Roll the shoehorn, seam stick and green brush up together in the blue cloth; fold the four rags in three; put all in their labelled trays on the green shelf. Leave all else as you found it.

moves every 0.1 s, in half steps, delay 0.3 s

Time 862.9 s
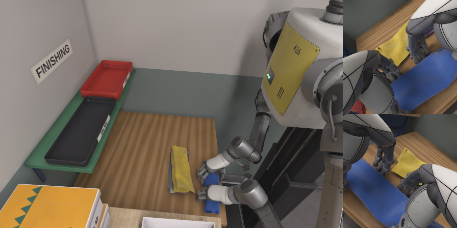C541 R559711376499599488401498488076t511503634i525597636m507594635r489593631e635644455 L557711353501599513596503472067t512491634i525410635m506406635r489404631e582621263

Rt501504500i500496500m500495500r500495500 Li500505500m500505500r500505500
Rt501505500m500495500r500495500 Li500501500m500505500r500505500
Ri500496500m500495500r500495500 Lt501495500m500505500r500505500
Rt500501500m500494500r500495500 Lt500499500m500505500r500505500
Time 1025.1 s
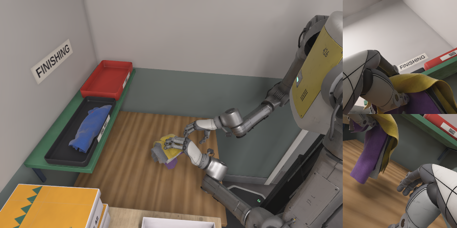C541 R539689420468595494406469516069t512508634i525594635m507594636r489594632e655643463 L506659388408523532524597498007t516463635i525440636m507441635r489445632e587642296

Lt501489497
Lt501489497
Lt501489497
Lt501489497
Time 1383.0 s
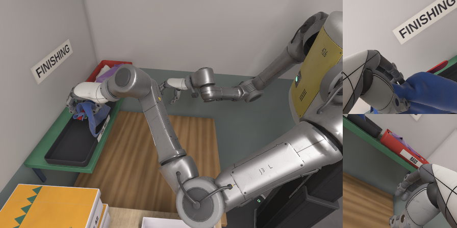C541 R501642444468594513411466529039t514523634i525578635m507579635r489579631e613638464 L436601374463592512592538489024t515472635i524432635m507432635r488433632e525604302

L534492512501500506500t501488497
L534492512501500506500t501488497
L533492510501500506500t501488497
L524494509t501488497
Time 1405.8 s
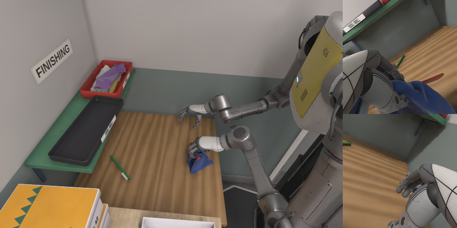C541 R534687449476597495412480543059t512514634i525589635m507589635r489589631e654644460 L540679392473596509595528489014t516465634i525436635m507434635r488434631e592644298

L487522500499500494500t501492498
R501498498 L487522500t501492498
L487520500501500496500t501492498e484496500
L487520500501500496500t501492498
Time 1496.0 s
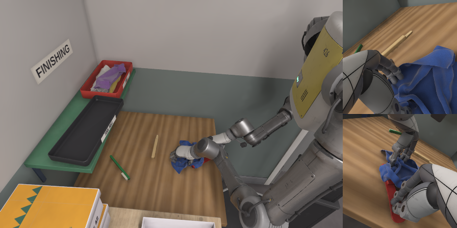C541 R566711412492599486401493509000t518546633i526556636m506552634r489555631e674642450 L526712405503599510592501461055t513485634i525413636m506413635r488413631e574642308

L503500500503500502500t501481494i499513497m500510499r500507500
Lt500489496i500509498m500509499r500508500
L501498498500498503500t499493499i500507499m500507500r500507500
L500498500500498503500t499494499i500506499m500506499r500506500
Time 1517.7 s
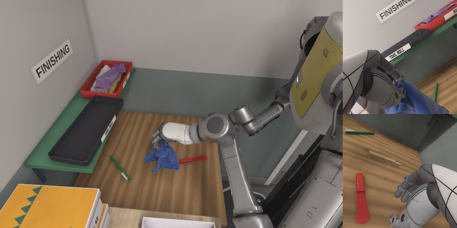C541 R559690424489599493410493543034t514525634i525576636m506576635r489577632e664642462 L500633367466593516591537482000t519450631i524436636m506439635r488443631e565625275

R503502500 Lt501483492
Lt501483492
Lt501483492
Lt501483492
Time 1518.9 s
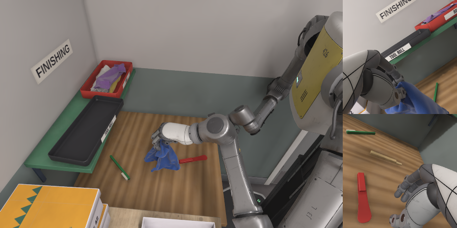C541 R559690423489599492410493542034t514525634i525576636m506576635r489577632e656639473 L500633367466593516591537482000t519450631i524436636m506439635r488443631e565625275

Lt501483492
Lt501483492
Lt501483492
Lt501483492
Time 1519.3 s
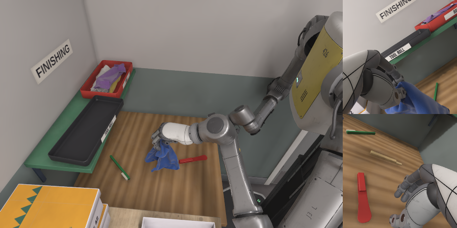C541 R559690423489599492410493542034t514525634i525576636m506576635r489577632e656639473 L500633367466593516591537482000t519450631i524436636m506439635r488443631e565625275

Lt501483492
Lt501483492
Lt501483492
Lt501483492
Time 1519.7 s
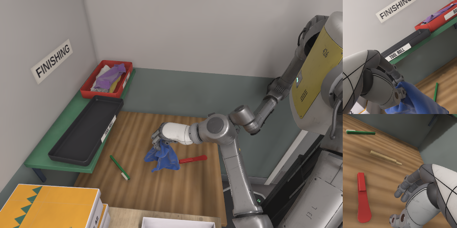C541 R559690423489599492410493542034t514525634i525576636m506576635r489577632e656639473 L500633367466593516591537482000t519450631i524436636m506439635r488443631e565625275

Lt501483492
Lt501483492
Lt501483492
Lt501483492
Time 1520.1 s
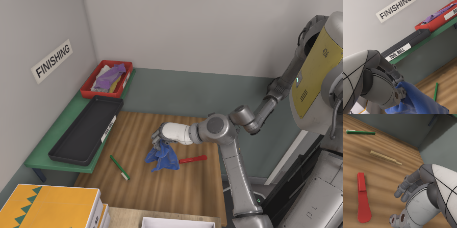C541 R559690423489599492410493542034t514525634i525576636m506576635r489577632e656639473 L500633367466593516591537482000t519450631i524436636m506439635r488443631e565625275

Lt501483492
Lt501483492
Lt501483492
Lt501483492
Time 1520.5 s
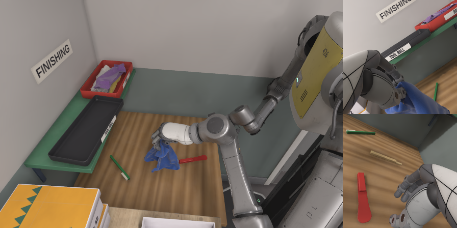C541 R559690423489599492410493542034t514525634i525576636m506576635r489577632e656639473 L500633367466593516591537482000t519450631i524436636m506439635r488443631e565625275

Lt501483492
Lt501483492
Lt501483492
Lt501483492
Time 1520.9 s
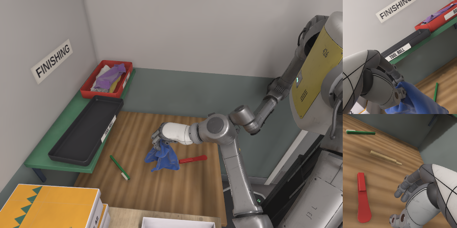C541 R559690423489599492410493542034t514525634i525576636m506576635r489577632e656639473 L500633367466593516591537482000t519450631i524436636m506439635r488443631e565625275

Lt501483492
Lt501483492
Lt501483492
Lt501483492
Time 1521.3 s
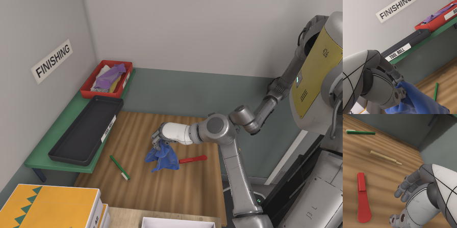C541 R559690423489599492410493542034t514525634i525576636m506576635r489577632e656639473 L500633367466593516591537482000t519450631i524436636m506439635r488443631e565625275

Lt501483492
Lt501483492
Lt501483492
Lt501483492
Lt501483492
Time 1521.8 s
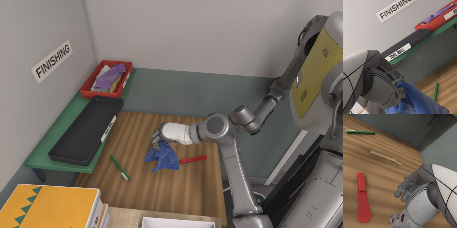C541 R559690423489599492410493542034t514525634i525576636m506576635r489577632e656639473 L500633367466593516591537482000t519450631i524436636m506439635r488443631e565625275

Lt501483492
R494498495500504500500t499496500i500504500m500504500r500504500 Lt501483492
R483500486502506501500t499493500i500507500m500507500r500507500 Lt501483492
R476502479503506500500t498490500i500510500m500510500r500510500 Lt501483492
R473504476504506498500t499491500i500509500m500509500r500509500 Lt501483492
R472504478504506498500e461514469 Lt501483492
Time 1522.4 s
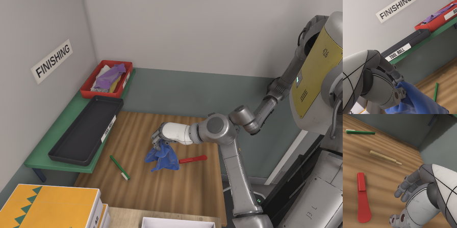C541 R559690423489599492410493543035t514525634i525576636m506576635r489577632e656640472 L500633367466593516591537482000t519450631i524436636m506439635r488443631e565625275

R473504479503506500500e462512470 Lt501483492
R473506479503506500500e465510470 Lt501483492
R472506481503508500500i500499500m500499500r500499500 Lt501483492
R472508481501506498500t500497500i500503500m500503500r500503500 Lt501483492
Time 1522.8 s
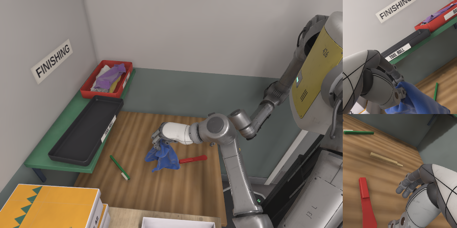C541 R553691419490599495412493547058t513514634i525588636m506588635r489589632e650643465 L500633367466593516591537482000t519450631i524436636m506439635r488443631e565625275

R472510483500504500500t499494500i500506500m500506500r500506500 Lt501483492
R472512483500504500500t499491500i500510500m500510500r500509500 Lt501483492
R472516483500504500500r500507500 Lt501483492
R471518485500504500500 Lt501483492
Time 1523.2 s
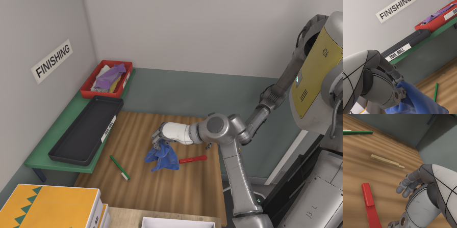C541 R548692415490599497414493551059t512513634i525588636m506588635r489589632e643645458 L500633367466593516591537482000t519450631i524436636m506439635r488443631e565625275

R471518485502504501500 Lt501483492
R471520485499504502500 Lt501483492
R471524485499504502500e466498481 Lt501483492
R470526486 Lt501483492
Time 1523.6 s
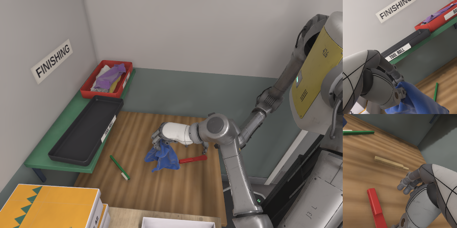C541 R541696411491600498416493554078t511504634i525598636m506598635r488599632e637646453 L500633367466593516591537482000t519450631i524436636m506439635r488443631e565625275

R471526488500504500500 Lt501483492
R479518491 Lt501483492
Lt501483492
Lt501483492
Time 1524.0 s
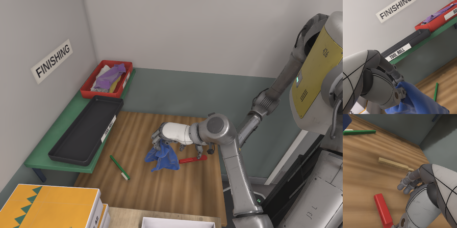C541 R534702408490600498417493556079t511504634i525599636m506599635r488599632e630646448 L500633367466593516591537482000t519450631i524436636m506439635r488443631e565625275

Lt501483492
Lt501483492
Lt501483492
Lt501483492
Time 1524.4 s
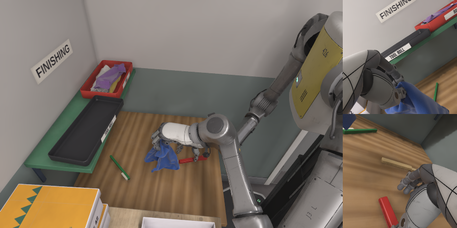C541 R531704406490600498418493557079t511504634i525599636m506599635r488599632e627646446 L500633367466593516591537482000t519450631i524436636m506439635r488443631e565625275

Lt501483492
Lt501483492
Lt501483492
Lt501483492
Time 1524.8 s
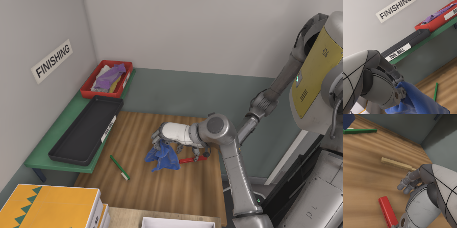C541 R531704406490600498418493557079t511504634i525599636m506599635r488599632e627646446 L500633367466593516591537482000t519450631i524436636m506439635r488443631e565625275

Lt501483492
Lt501483492
Lt501483492
Lt501483492
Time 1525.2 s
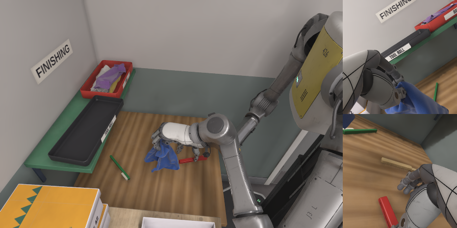C541 R531704406490600498418493557079t511504634i525599636m506599635r488599632e627646446 L500633367466593516591537482000t519450631i524436636m506439635r488443631e565625275

Lt501483492
Lt501483492
Lt501483492
Lt501483492
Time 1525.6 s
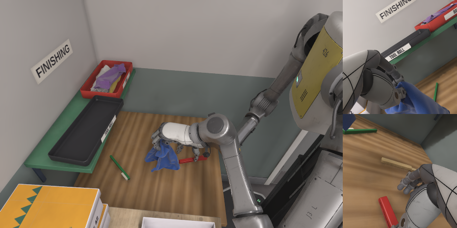C541 R531704406490600498418493557079t511504634i525599636m506599635r488599632e627646446 L500633367466593516591537482000t519450631i524436636m506439635r488443631e565625275

Lt501483492
Lt501483492
Lt501483492
Lt501483492
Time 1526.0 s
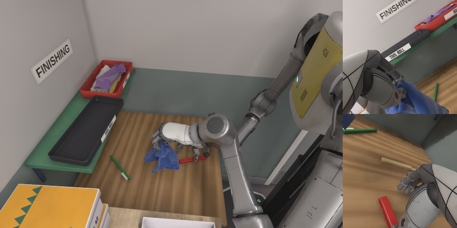C541 R531704406490600498418493557079t511504634i525599636m506599635r488599632e627646446 L500633367466593516591537482000t519450631i524436636m506439635r488443631e565625275

Lt501483492
Lt501483492
Lt501483492
Lt501483492
Lt501483492
Lt501483492
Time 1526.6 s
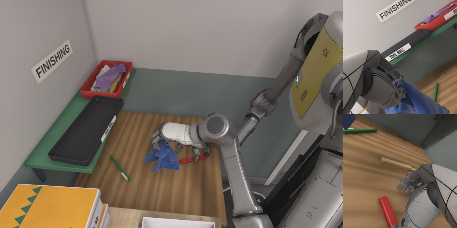C541 R531704406490600498418493557079t511504634i525599636m506599635r488599632e627646446 L500633367466593516591537482000t519450631i524436636m506439635r488443631e565625275

Lt501483492
Lt501483492
R502500501 Lt501483492
R500508500 Lt501483492
R497516498498500499500 Lt501483492
R497520498497500498500 Lt501483492
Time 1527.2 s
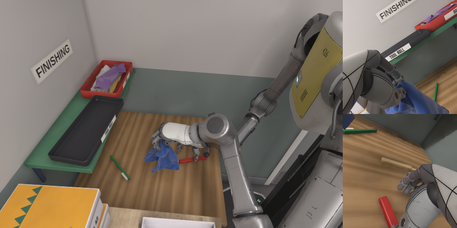C541 R531704406490600498418493557079t511504634i525599636m506599635r488599632e627646446 L500633367466593516591537482000t519450631i524436636m506439635r488443631e565625275

R497522498497500495500 Lt501483492
R497522498 Lt501483492
R497520498497500498500 Lt501483492
R500512500 Lt501483492
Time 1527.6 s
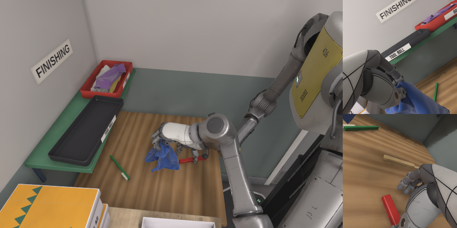C541 R530708406492600497418495557079t511504634i525599636m506599635r488599632e626646444 L500633367466593516591537482000t519450631i524436636m506439635r488443631e565625275

R502502501498500499500 Lt501483492
Lt501483492
Lt501483492
Rm500499500 Lt501483492
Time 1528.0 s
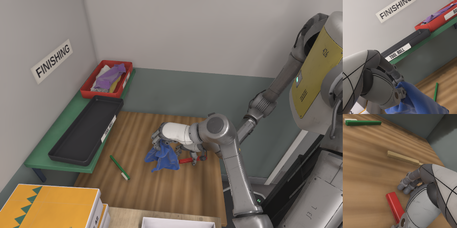C541 R529712405494600495418498557079t511504634i525599636m506599635r488599632e625645443 L500633367466593516591537482000t519450631i524436636m506439635r488443631e565625275

Rm501500500r500497500 Lt501483492
Rt500504500i500498500m500499500 Lt501483492
Rt500499500i500500499r500500499 Lt501483492
Rt500499500i500501500r500499500 Lt501483492
Rt500505500i500498500m500497500 Lt501483492
Rt500499500m500499500r500499500 Lt501483492
Rt500499500i500499500 Lt501483492
Rt500504500i500497500m500497500r500497500 Lt501483492
Rt500499500i500499500m500499500r500499500 Lt501483492
Rt500502500i500497500m500497500r500498500 Lt501483492
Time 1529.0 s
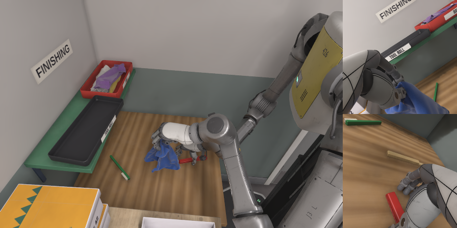C541 R530711405494600495418498557074t511507634i525597635m506596635r488596632e625645443 L500633367466593516591537482000t519450631i524436636m506439635r488443631e565625275

Rm500499500 Lt501483492
Rt500508500i500496500m500498500 Lt501483492
Rt500500499i500499500m500499500 Lt501483492
Rt500501500i500499500m500498500r500498500 Lt501483492
Rt500501500i500498500r500497500 Lt501483492
Rt500507500i500495500m500498500 Lt501483492
Rt500502500i500499500m500498500 Lt501483492
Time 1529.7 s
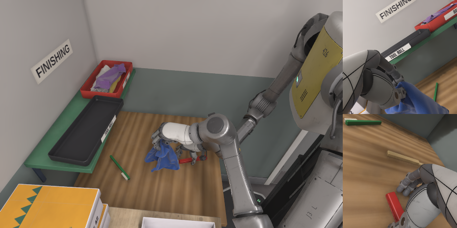C541 R530711405494600495418498557067t512510634i525592635m506593635r489594631e625645443 L500633367466593516591537482000t519450631i524436636m506439635r488443631e565625275

Rt500503500i500498500m500498500r500497500 Lt501483492
Rt500500499r500499500 Lt501483492
Rt500500499i500499500r500498500 Lt501483492
Rt500506500i500496500m500497500 Lt501483492
Rt500501501i500499500m500499500 Lt501483492
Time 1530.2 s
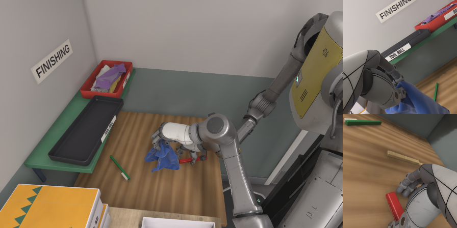C541 R530711405494600495418498557059t513514634i525588635m506590636r489589631e625645443 L500633367466593516591537482000t519450631i524436636m506439635r488443631e565625275

Rt500502501i500497500m500496500r500496500 Lt501483492
Rt500503500i500498500m500498500r500494500 Lt501483492
Rt500501500i500499500r500499500 Lt501483492
Rt500503500i500497500m500497500r500498500 Lt501483492
Rt500502500i500498500m500499500r500498500 Lt501483492
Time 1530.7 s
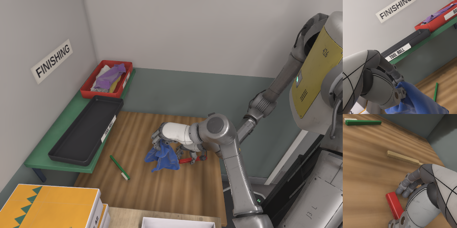C541 R530711405494600495418498557055t513516634i525586635m506588636r489588631e625645443 L500633367466593516591537482000t519450631i524436636m506439635r488443631e565625275

Rt500508499i500495499m500497499 Lt501483492
Rt500501500i500499500m500497500 Lt501483492
Rt500503500i500498500m500498500r500496500 Lt501483492
Rt500499500i500500501r500499500 Lt501483492
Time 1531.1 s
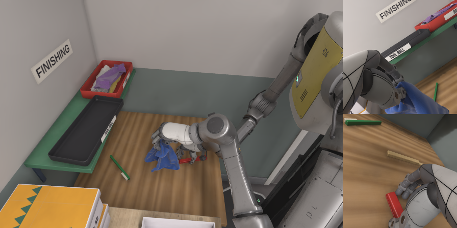C541 R530711405494600495418498557048t513520634i525582635m506584636r489583631e625645443 L500633367466593516591537482000t519450631i524436636m506439635r488443631e565625275

Rt500501500i500498500m500497500r500498500 Lt501483492
Rt500504500i500498500m500498500r500499500 Lt501483492
Rt500501500m500499500 Lt501483492
Rt500501500i500498500m500497500r500497500 Lt501483492
R502498501502500501500t500504499i500497499m500498499r500496500 Lt501483492
Rt500501500i500499500m500499500r500499500 Lt501483492
